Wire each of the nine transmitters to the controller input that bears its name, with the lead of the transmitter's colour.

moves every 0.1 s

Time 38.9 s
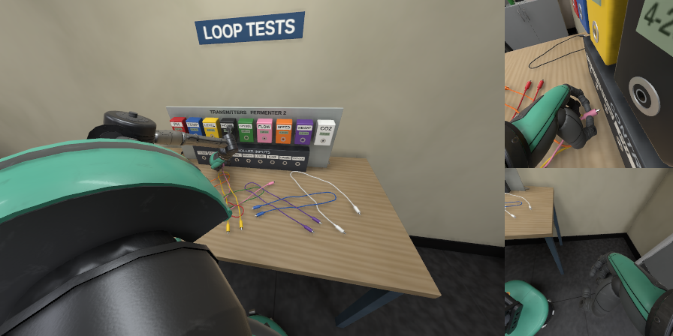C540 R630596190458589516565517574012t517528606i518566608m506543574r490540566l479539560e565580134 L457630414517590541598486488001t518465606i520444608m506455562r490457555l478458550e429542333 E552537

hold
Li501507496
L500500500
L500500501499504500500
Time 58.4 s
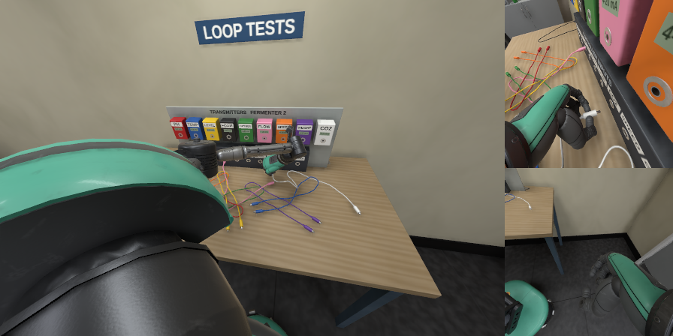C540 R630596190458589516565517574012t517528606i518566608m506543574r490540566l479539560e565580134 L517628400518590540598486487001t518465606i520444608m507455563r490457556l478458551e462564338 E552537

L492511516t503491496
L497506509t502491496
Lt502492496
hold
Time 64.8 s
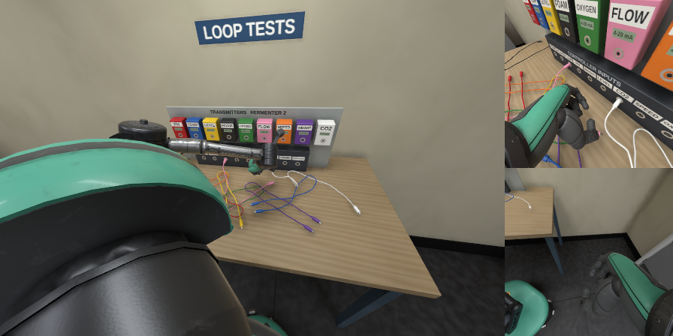C540 R630596190458589516565517574012t517528606i518566608m506543574r490540566l479539560e565580134 L508618388539586534577490437011t518472606i518434608m507456574r490460566l479461560e434548335 E552537

L491496487500519500500
L491497487501519500500
L491498487501520500500
L492498487501520501500
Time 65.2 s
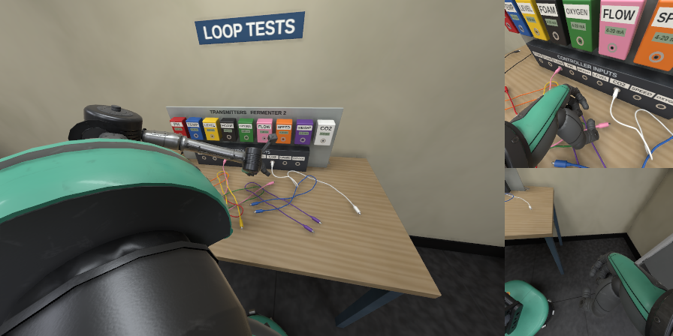C540 R630596190458589516565517574012t517528606i518566608m506543574r490540566l479539560e565580134 L505617382546586522556491418011t518472606i518434608m507456574r490460566l479461560e425538331 E552537

L492498487501519501500
L492499487500519500500
L492499488500519500500
L492499488501519500500
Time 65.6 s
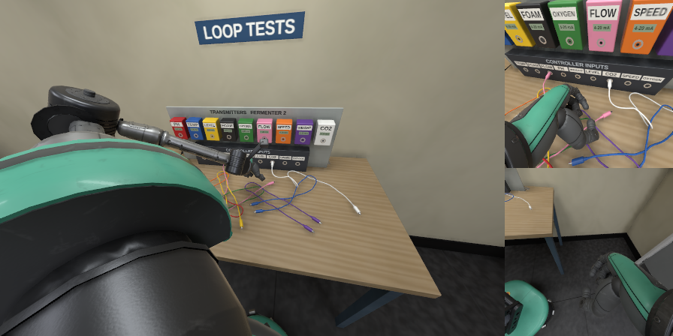C540 R630596190458589516565517574012t517528606i518566608m506543574r490540566l479539560e565580134 L502617376550586509532492406011t518472606i518434608m507456574r490460566l479461560e419528326 E552537

L492499488501519500500e488483487
L492500488501520500500
L492500488501520500500
L492501488501519500500
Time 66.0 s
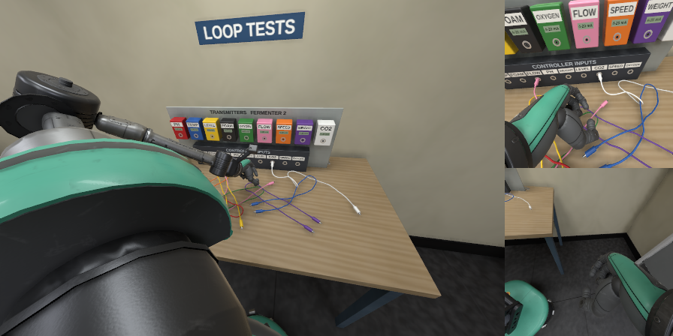C540 R630596190458589516565517574012t517528606i518566608m506543574r490540566l479539560e565580134 L498617370551586496504493400011t518472606i518434608m507456574r490460566l479461560e415522321 E552537

L493500488501519500500
L493500488501519500500
L492501488501519500500
L493501489501519499500
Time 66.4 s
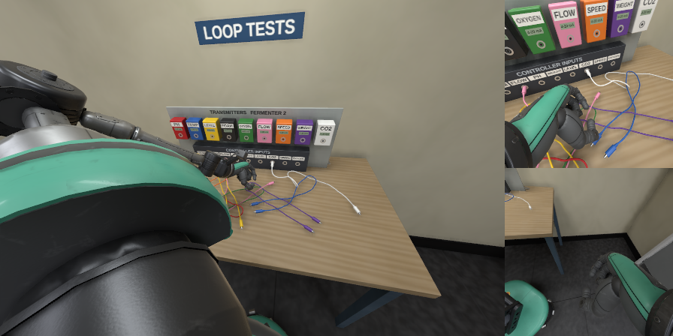C540 R630596190458589516565517574012t517528606i518566608m506543574r490540566l479539560e565581134 L495618365548586484476495403011t518472606i518434608m507456574r490460566l479461560e413518318 E552537

L493502488501519499500
L493502488500519500500
L494502488500520500500
L494502488501520500500
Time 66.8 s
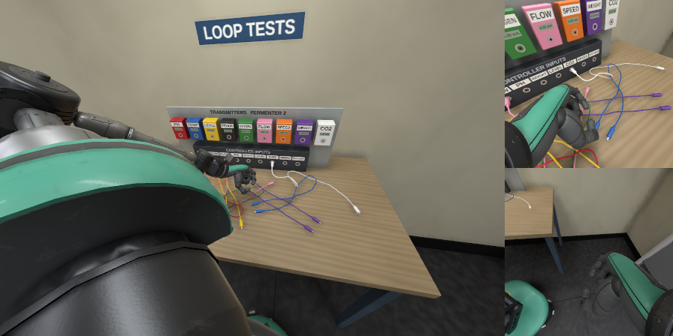C540 R630596190458589516565517574012t517528606i518566608m506543574r490540566l479539560e565581134 L493618360543586473453495412011t518472606i518434608m507456574r490460566l479461560e412518316 E552537

L493503488501519499500
L493503488501519499500
L494504487500519500500
L494504487500519500500
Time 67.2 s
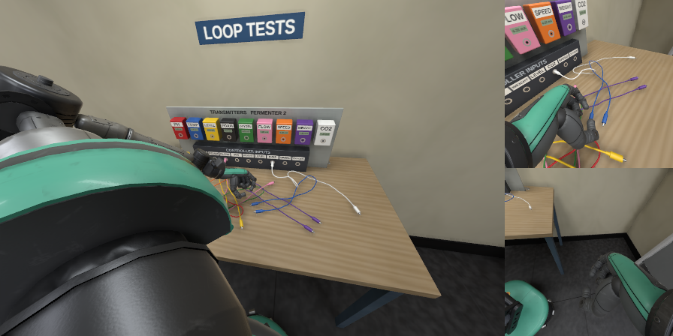C540 R630596190458589516565517574012t517528606i518566608m506543574r490540566l479539560e565581134 L489620353533586461428497431011t518472606i518434608m507456574r490460566l479461560e411519316 E552537

L494504488500519499500
L494504488501519499500
L494505487501519499500
L493506487500519500500
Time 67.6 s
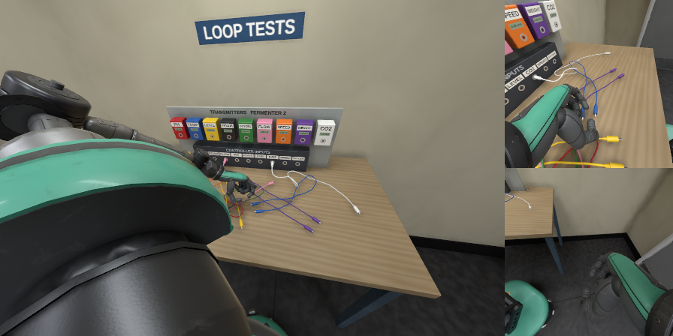C540 R630596190458589516565517574012t517528606i518566608m506543574r490540566l479539560e565581134 L486622348524586455413498450011t518472606i518434608m507456574r490460566l479461560e412521318 E552537

L493507486500519500500
L494508486500520499500
L493510486500519499500
L492514485500514500500
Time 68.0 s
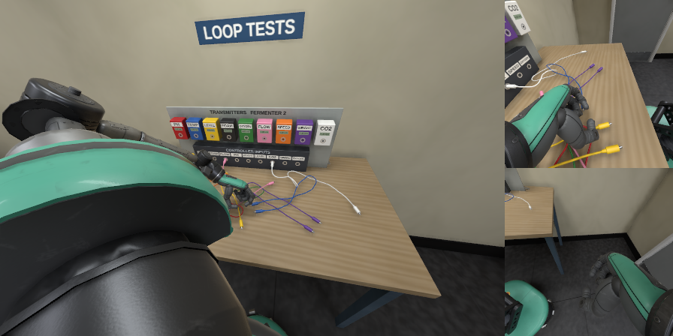C540 R630596190458589516565517574012t517528606i518566608m506543574r490540566l479539560e565581134 L482626342510586450402499479011t518472606i518434608m507456574r490460566l479461560e415525321 E552537

L492519484500508500500e501510503
L494520488
L496518494
L498511497
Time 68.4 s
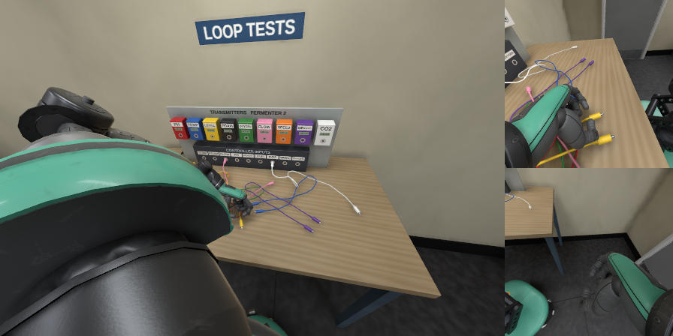C540 R630596190458589516565517574012t517528606i518566608m506543574r490540566l479539560e565581134 L480634337508586449401500483011t518472606i518434608m507456574r490460566l479461560e416529323 E552537

hold
hold
hold
L504503497t500499500i500501500
L507506495499500500500
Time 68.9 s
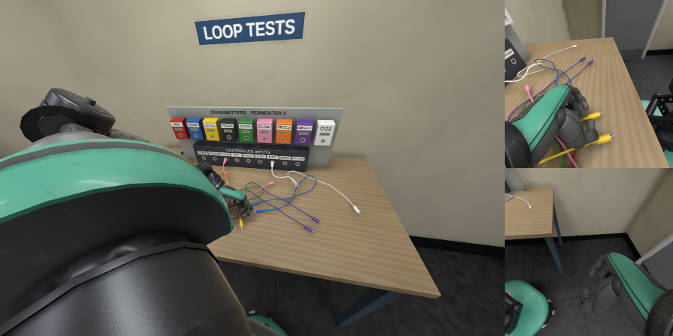C540 R630596190458589516565517574012t517528606i518566608m506543574r490540566l479539560e565581134 L481634337508586449401500483011t518472606i518435608m507456574r490460566l479461560e416529323 E552537

L507509494
L505511496
L502512498
L500511499
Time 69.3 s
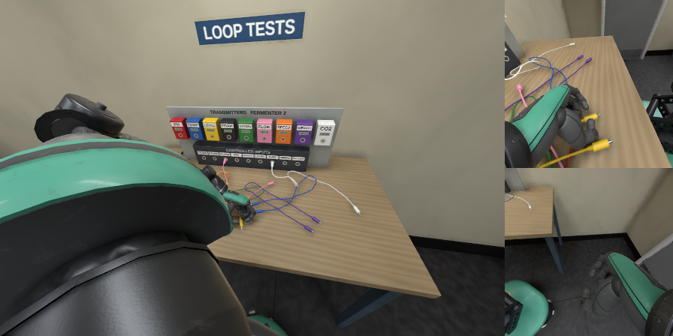C540 R630596190458589516565517574012t517528606i518566608m506543574r490540566l479539560e565581134 L483639335508585448401499483010t518471606i518435608m507456574r490460566l479461560e418532325 E552537

L500508500
L501505500
hold
L499502500t499500500
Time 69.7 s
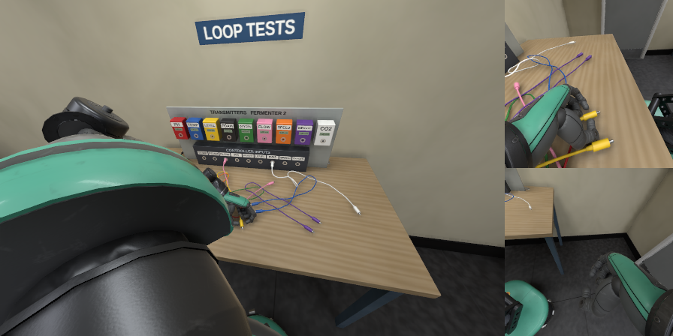C540 R630596190458589516565517574012t517528606i518566608m506543574r490540566l479539560e565581134 L483641335508585449401500483010t518471606i518436608m507456574r490460566l479461560e418534326 E552537

Lt499498500i500502500
Lt499496500i500505500
Lt499495500
Li500504500
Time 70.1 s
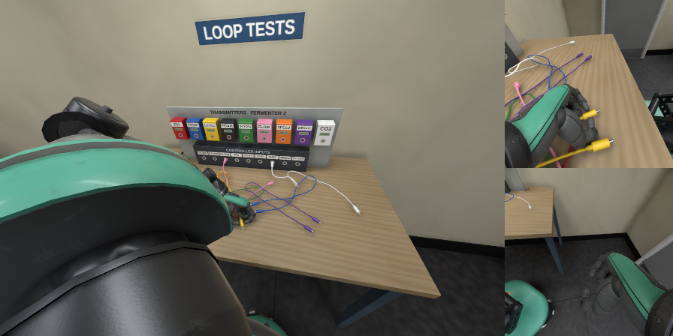C540 R630596190458589516565517574012t517528606i518566608m506543574r490540566l479539560e565581134 L483641335509585449401500483005t518468606i518439607m507456574r490460566l479461560e418534326 E552537

Li500504500
Li500504500
Lt499502500i500500501
Lt500494497i501506497m500500499r500500499l500500498
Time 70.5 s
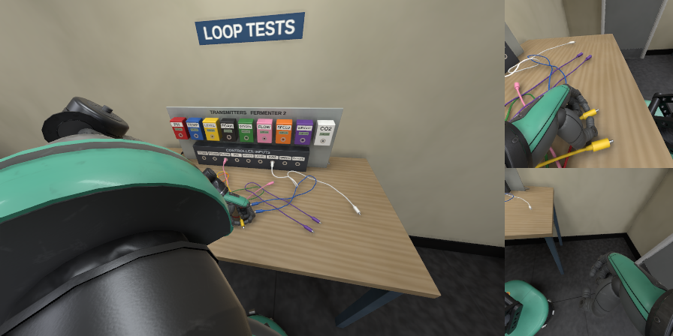C540 R630596190458589516565517574012t517528606i518566608m506543574r490540566l479539560e565581134 L483641335508585449401500483003t518467606i518442608m507456574r490460566l479461560e418534326 E552537

Lt501487493i503512493m500500497r500500497l500500497
Lt501483491i503516490l501500497
L500501500t501484492m500500497r500500497l501499497
Lt501483491i498515490m500500497r500500497
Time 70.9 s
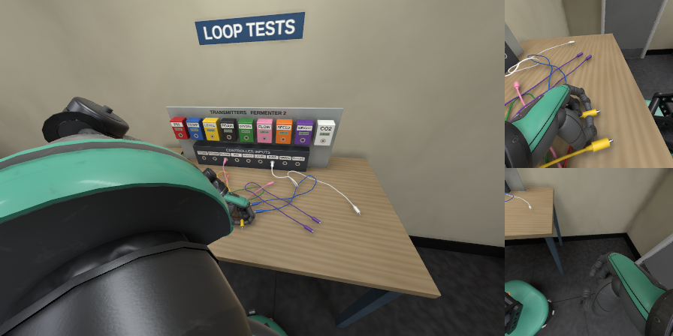C540 R630596190458589516565517574012t517528606i518566608m506543574r490540566l479539560e565581134 L483641335508585449401499483000t518465605i521443607m507456571r490460563l479461557e418534326 E552537

Li501516490m500500497l500500498
Lm500500497r500500497l500500498
Lm500500497l500500498
Lm500500497r500499497l500499498
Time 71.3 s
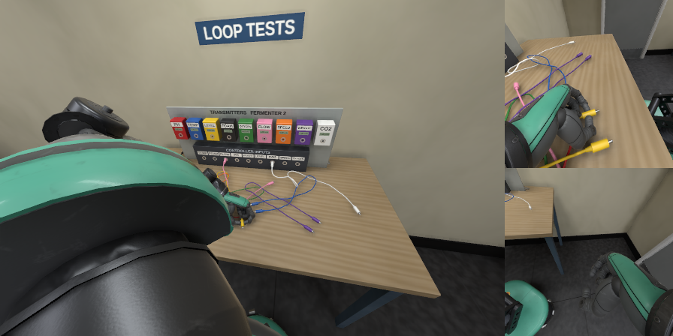C540 R630596190458589516565517574012t517528606i518566608m506543574r490540566l479539560e565581134 L483641335508585449401500483000t517464605i519443607m507456567r491460560l479460554e418534326 E552537

hold
Lm500500497r499499498l500499498
hold
hold
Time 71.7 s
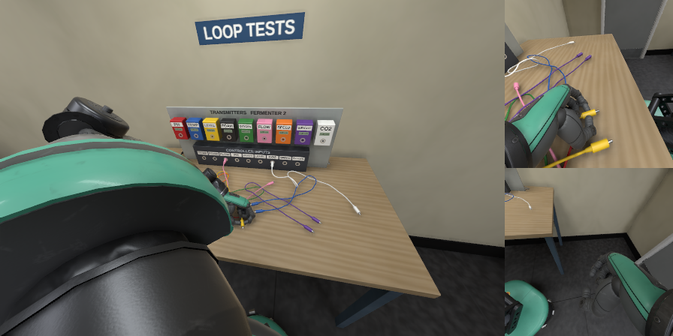C540 R630596190458589516565517574012t517528606i518566608m506543574r490540566l479539560e565581134 L483641335508585449401500483000t517464605i519443607m507456563r490459557l478459552e418534326 E552537

Lm500499499r500499499l500499499
hold
hold
hold
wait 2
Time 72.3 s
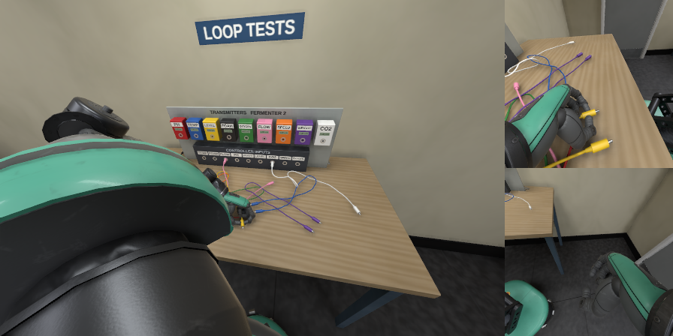C540 R630596190458589516565517574012t517528606i518566608m506543574r490540566l479539560e565581134 L483641335508585449401500483000t517464605i519443607m507455562r490458556l478458551e418534326 E552537

L501491503
L503480507
L506473511500493500500t502485492i503515491r500499499
L508474514500486501500t502490495i502511494
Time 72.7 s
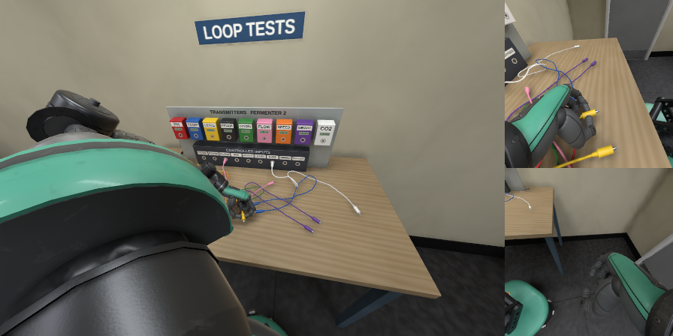C540 R630596190458589516565517574012t517528606i518566608m506543574r490540566l479539560e565580133 L485633338511586449403499477000t517464605i519443608m507455562r490457556l478458551e417530324 E552537

L509478516500483501500t501493497i501508496
L509482516500482501500
L508486516500481501500
L508488517500480501500
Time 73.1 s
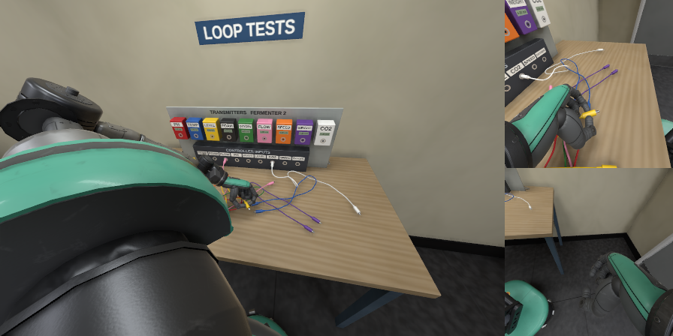C540 R630596190458589516565517574012t517528606i518566608m506543574r490540566l479539560e565580134 L489626345522586454412497452001t517465606i518443608m507455562r490457555l478458551e414524320 E552537

L508490516500480501500
L508491515500481501500
L507492515500481501500
L507492515500481501500
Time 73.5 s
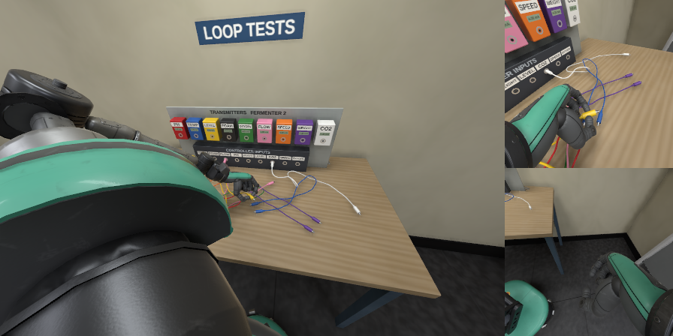C540 R630596190458589516565517574012t517528606i518566608m506543574r490540566l479539560e565581134 L492623352533586462429496429001t517465606i518443608m507455562r490457555l478458551e413521319 E552537

L507493515500481501500
L507494515500481501500
L506495514500481501500
L506495514500481501500
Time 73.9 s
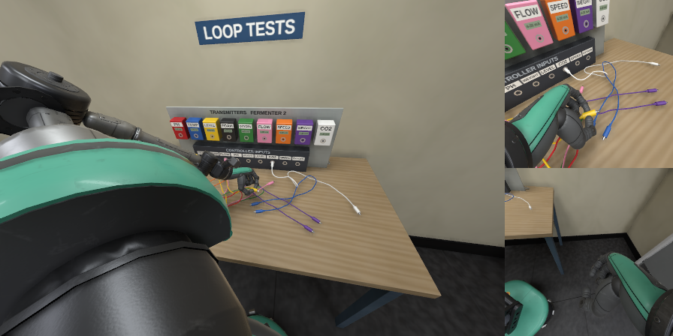C540 R630596190458589516565517574012t517528606i518566608m506543574r490540566l479539560e565581134 L495620359541587472452495413001t517465606i518443608m507455562r490457555l478458551e414519319 E552537

L506496514500481501500
L507496514500481501500
L506497514500481501500e508497507
L506497513499481501500
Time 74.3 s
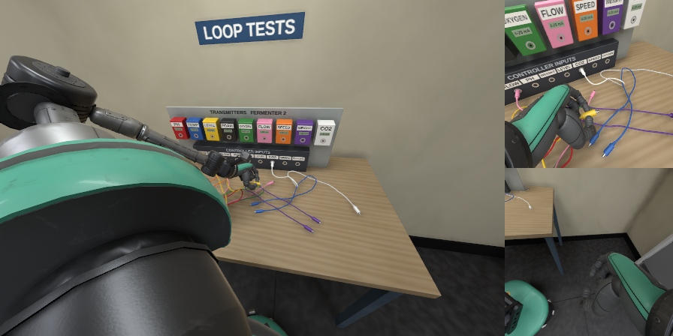C540 R630596190458589516565517574012t517528606i518566608m506543574r490540566l479539560e565581134 L498619365545588484478494403001t517465606i518443608m507455562r490457555l478458551e416517321 E552537

L505498513499481501500
L505498513499481501500
L504498512499481501500
L504499512499481500500
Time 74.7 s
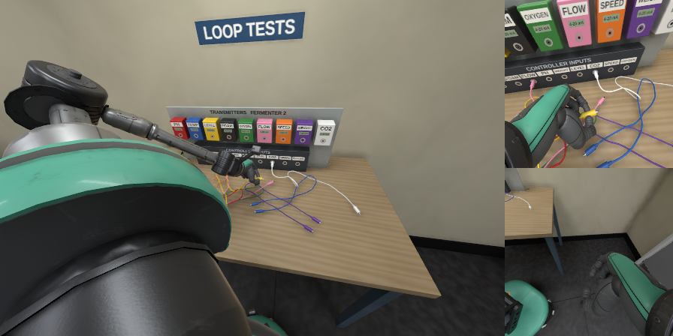C540 R630596190458589516565517574012t517528606i518566608m506543574r490540566l479539560e565581134 L500618371547588496505492400001t517465606i518443608m507455562r490457555l478458551e419519324 E552537

L504499513500481500500
L505499513500481501500
L504500513499481501500
L503501512498481501500
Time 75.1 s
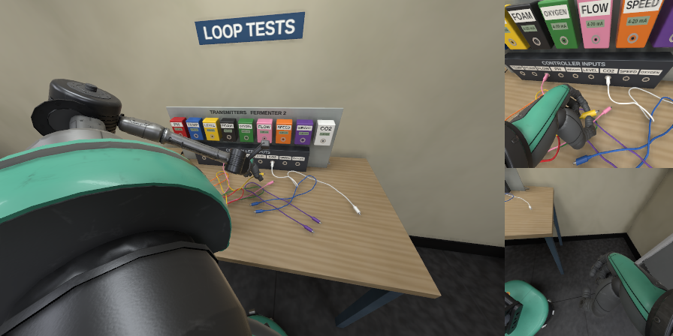C540 R630596190458589516565517574012t517528606i518566608m506543574r490540566l479539560e565581134 L502618377546588508533491406001t517465606i518443608m507455562r490457555l478458551e420526327 E552537

L503501512499481500500
L503501511499481500500
L503501511499481500500
L503502512499481501500
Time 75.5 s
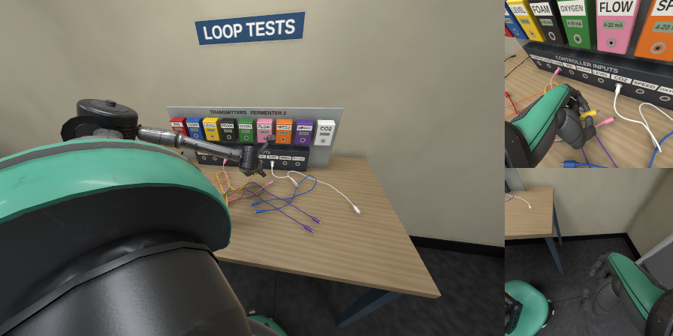C540 R630596190458589516565517574012t517528606i518566608m506543574r490540566l479539560e565581134 L503619382542589519557490419001t517465606i518443608m507455562r490457555l478458551e424535330 E552537

L502503512499480500500
L502503512499481500500
L501503512498481500500
L501503512498481500500
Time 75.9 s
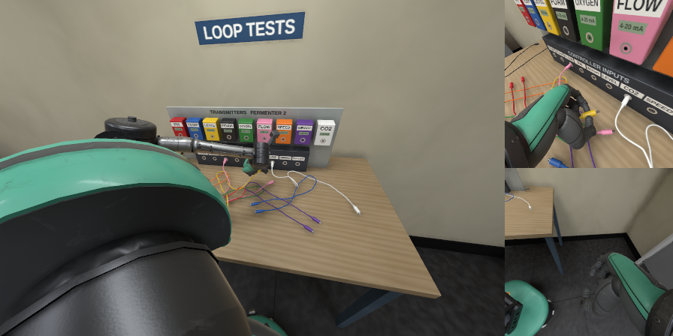C540 R630596190458589516565517574012t517528606i518566608m506543574r490540566l479539560e565580134 L503620388536589528578488438001t517465606i518443608m507455562r490457555l478458551e429545333 E552537

L501504512499481500500
L501505512499481500500
L500506512499481500500
L499506513499481500500
